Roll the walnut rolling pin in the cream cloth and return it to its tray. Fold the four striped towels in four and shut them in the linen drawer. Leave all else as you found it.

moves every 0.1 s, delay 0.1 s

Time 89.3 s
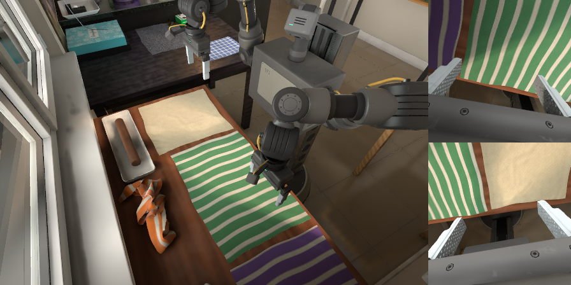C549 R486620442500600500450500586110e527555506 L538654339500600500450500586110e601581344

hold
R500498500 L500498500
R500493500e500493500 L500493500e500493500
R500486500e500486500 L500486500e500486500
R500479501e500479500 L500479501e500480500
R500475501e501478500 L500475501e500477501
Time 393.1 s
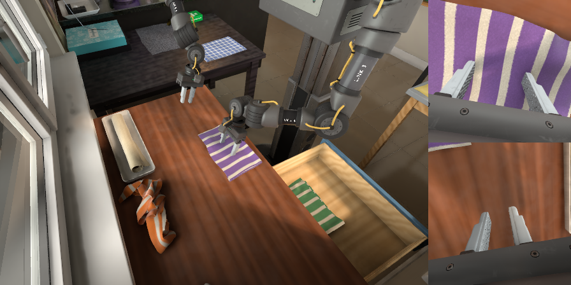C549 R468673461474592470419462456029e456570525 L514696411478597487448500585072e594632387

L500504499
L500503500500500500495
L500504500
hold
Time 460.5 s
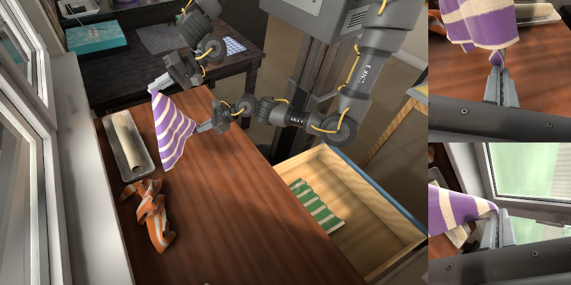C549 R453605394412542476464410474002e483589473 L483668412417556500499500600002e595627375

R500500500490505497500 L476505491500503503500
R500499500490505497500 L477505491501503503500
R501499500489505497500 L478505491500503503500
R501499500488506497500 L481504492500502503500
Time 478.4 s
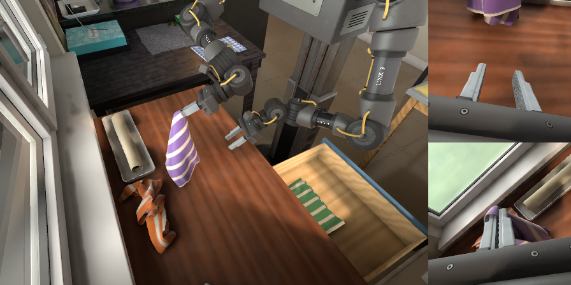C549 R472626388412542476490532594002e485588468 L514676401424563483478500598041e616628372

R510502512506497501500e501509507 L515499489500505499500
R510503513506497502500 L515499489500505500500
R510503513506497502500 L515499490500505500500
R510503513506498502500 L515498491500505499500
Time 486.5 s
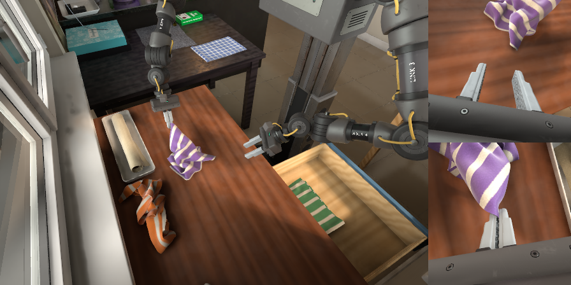C549 R453681429513588455410492457002e460575503 L530674390423564499499500600041e630611349

L498500502500501497500
L495501502500501493500
L491501503500501491500
L487503505500502489503
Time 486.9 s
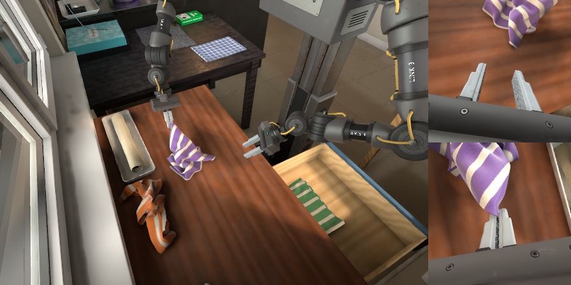C549 R453681429513588455410491458002e460575503 L528674390427568500500500600041e628610349

L484504506499502488500
L481504507499502487500e458497493
L479505508499502486500
L477505508500503486500
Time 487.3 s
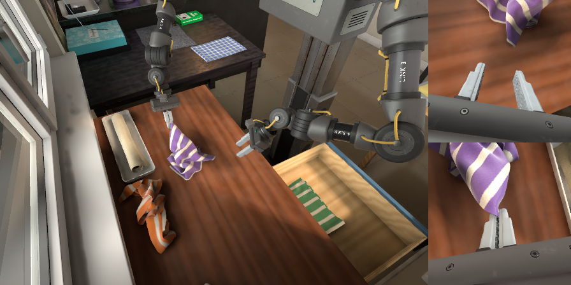C549 R453681429513588455410491458002e460575503 L522676393439579501503501600044e616610346

L476506508500503485500
L477507508499503485503
L478507508499502484500
L480508507499502485500
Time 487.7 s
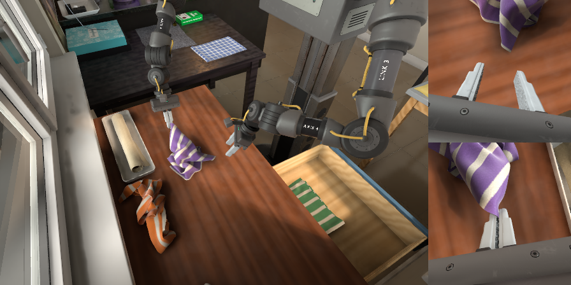C549 R453681429513588455410492458002e460575503 L513678396453588502507501600047e595611349

L481507507500502485500
L484508506500502486500
L485508506499502487500
L487509504499502488500
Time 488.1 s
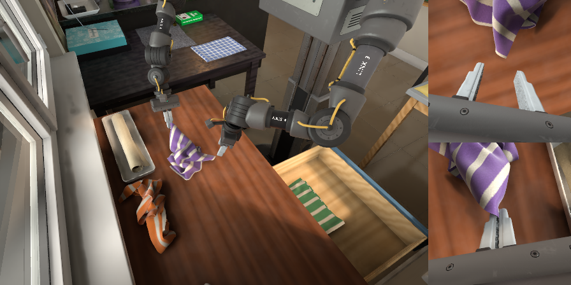C549 R453681429513588455410492458002e460575503 L505682399474596503510500600047e575610358

L487510504499502489500
L488512504499501489500
L489513504498501490500
L491513503498501491500
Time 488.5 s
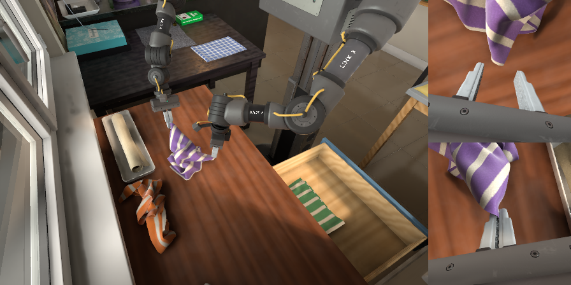C549 R453681429513588455410492458002e460575503 L500686400489599502512499599047e561607366

L493512502499501492500
L496512501499501493500
L497511501
L499511500
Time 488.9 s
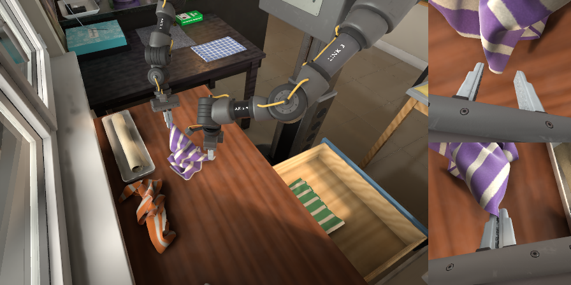C549 R453681429513588455410492458002e460575503 L497692401500600500513500599047e551604375

L501511500
L501510500500500500500
L500508500
L500506500
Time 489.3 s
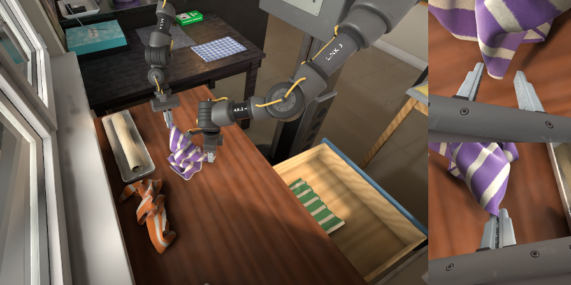C549 R453681429513588455410492458002e460575503 L497696401500600500513500599047e550605378

hold
hold
hold
L500500500500500500489
L500500500
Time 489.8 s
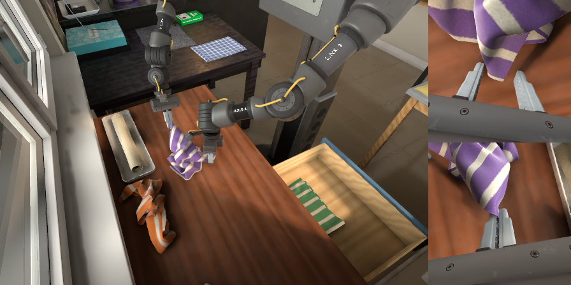C549 R453681429513588455410492458002e460575503 L497697401500600500513500599047e550605378

hold
hold
hold
hold
L500500500500500500488
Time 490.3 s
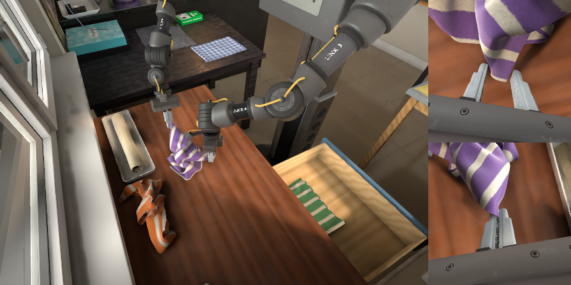C549 R453681429513588455410492458002e460575503 L497697401500600500513500599036e550605378

hold
hold
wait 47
L500500500500500500490
L500500500500500500490
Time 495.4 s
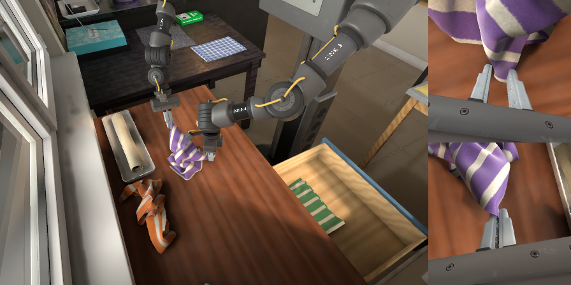C549 R453681429513588455410492458002e460575503 L497697401500600500513500599024e550605379

L500499500500500500490
L500499500500500500497
hold
hold
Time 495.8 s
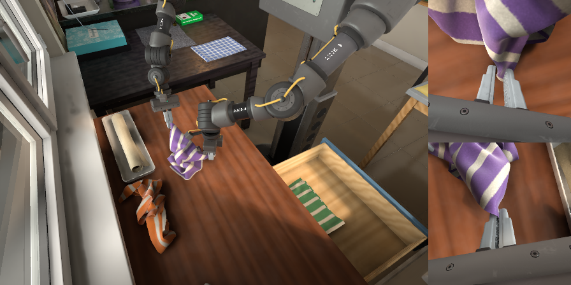C549 R453681429513588455410492458002e460575503 L497697401500600500513500599014e550605379

hold
hold
L501500500500500500494
L501500500500500500494
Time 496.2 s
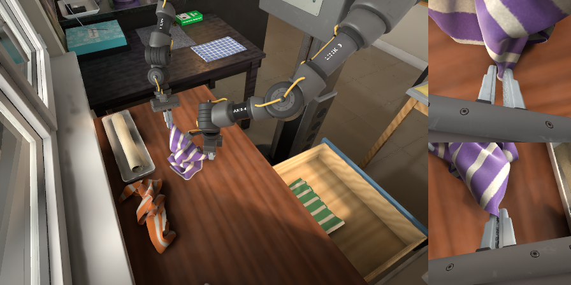C549 R453681429513588455410492458002e460575503 L497697401500600500513500599005e550605379

hold
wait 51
R500499499 L500499499500501501500
R501498499501500501500 L500496497499503502500
R502495498501500502500 L501493495499504502500
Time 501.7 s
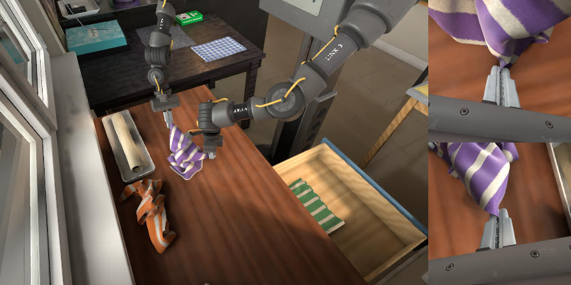C549 R453681429513588455410492458002e460575503 L497697401499600500514500599003e550605378

R503493497501500503500 L501489494499505502500
R502492497501500503500 L501486492499505503500
R502491496501500502500 L500484491499505503500
R502490496501500502500 L500483490499505503500
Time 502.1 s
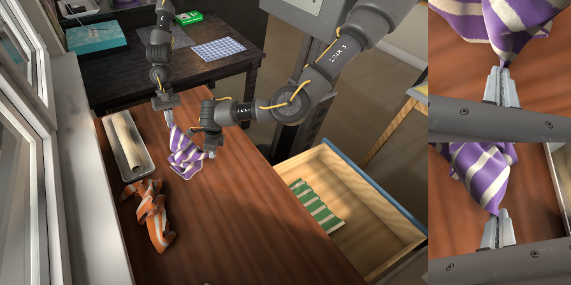C549 R454679428510589456410489458002e459572502 L497692398496600499521502598003e553605373

R503489495501500502500 L500482490499506503500
R503489496502500503500 L501482489499506503500
R503488496501500503500 L500482489499506503500
R503487495500499503500 L499482489499507504500e504491483
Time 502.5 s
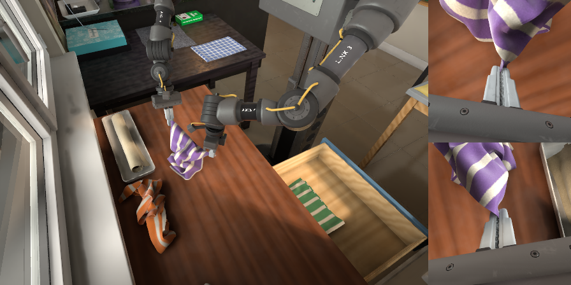C549 R455674426506590458410487458002e459569502 L498685394491600498528505596003e555603367

R503487496500499503500 L498481490498508504500e503489483
R502486495500500504500 L498481489497508504500e501486482
R502485494499500504500 L497480488496509504500e500483482
R502484494499500504500 L496479487496509505500e499479480
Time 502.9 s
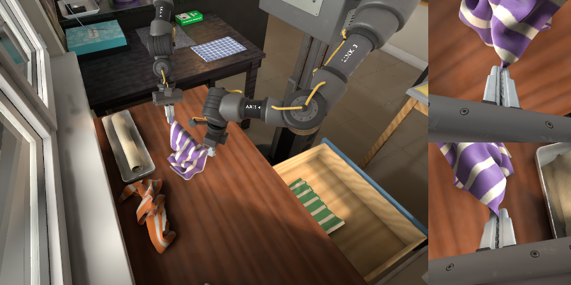C549 R456669424502590457411482457002e457565501 L497677389485599496538510592003e557599360

R502483494499499504500 L496478487497509504500e499477480
R503482493499499504500 L496477486497510504500e501479481
R503481493499500504500 L495476486497510504500
R502480493499500504500 L495476486496510505500
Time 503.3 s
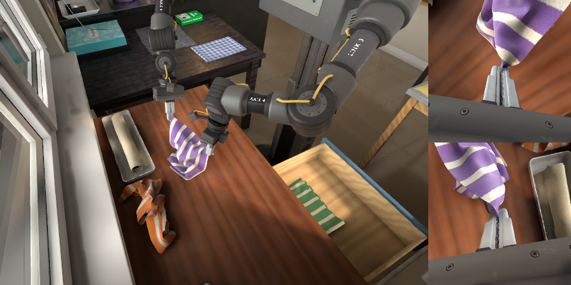C549 R456662422498590456413477457002e456560501 L495668384478597493549517585003e557590352

R502480493500500504500e498482496 L494476486496510505500
R501480494500499504500 L494476485496510505500
R501479493499499504500 L493475486497510505500
R500480493499500504500 L493476486497509505500
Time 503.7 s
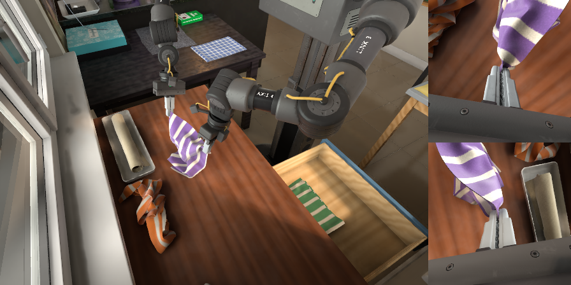C549 R457654419493589455414472457002e456554500 L493659378470595492559525577002e559585346

R500480494499500505500 L493477487497509504500
R501481495499500504500 L493477488496509504500
R500481495499500504500 L493478488496509504500
R499482495500499504500 L493479489497509505500
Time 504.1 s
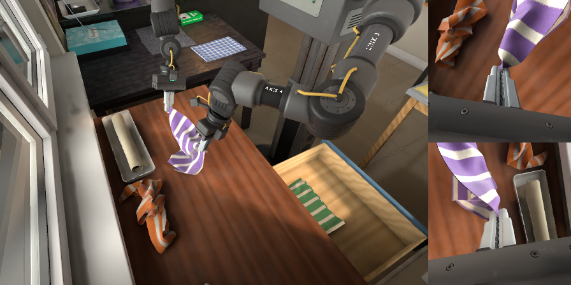C549 R457646417488588454416466457002e455549499 L490649373464593491567532567003e562580341

R499482495500499504500e501485495 L493480490497508504500
R499482495499500504500e500484496 L494480491498506504500
R499483496 L493480492499505504500
R497483496499500503500 L493480492499505503500
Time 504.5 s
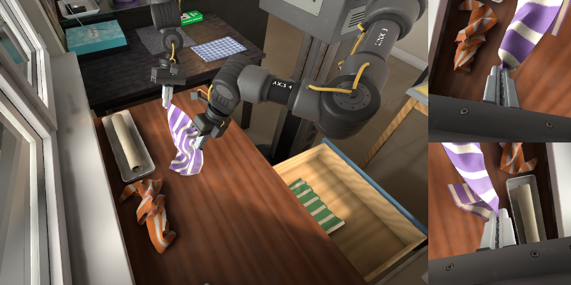C549 R457639415483587453418461457002e455543498 L487641369457590492571539559002e564575337

R497482496499500503500 L492479492499505503500
R496481495499500504500 L492479492499505503500
R495481495499501504500 L492479491499505504500
R495480495499501503500 L492479491499504503500
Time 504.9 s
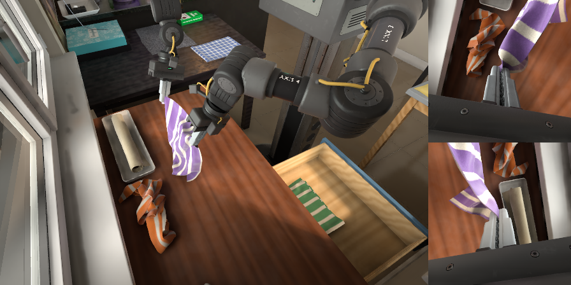C549 R455632413480585452420457458002e456539497 L484633366453588494573543553002e566571334

R495480495499500503500 L492479492499504503500
R495481495499500503500 L491479492499504503500e501486495
R494482495499500503500 L492480493499505503500
R494483495499500503500e502488497 L493482493499504503500
